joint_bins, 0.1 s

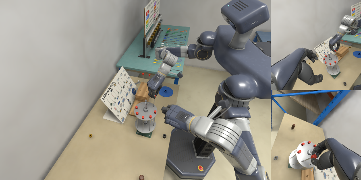R joints 23 73 -73 118 54 -85 40, 396 26 1085, 4 0 -100, 71 70 3, 7, tips 15 35 124, 24 58 126, 6 56 126, -10 43 56, -22 41 51. L joints 89 71 -40 108 120 -97 -4, 333 292 1237, 0 -42 -91, -79 55 -25, 50, tips 14 -14 124, 24 -79 126, 6 -80 125, -10 -40 66, -21 -39 60. Torso joints 645. Base. Camera 460 648 1753, 6 -71 -71, -100 -5 -4

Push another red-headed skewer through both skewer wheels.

131 121 120 128 120 133 127 0 128 128 128 128 128 128 128 128 128 128 128 128 128 128 128 128 128 128 128 128 128 128 133 128 128 128 128 128 128 128 128 128 128 128 128 128 128 128 128 128 128 128
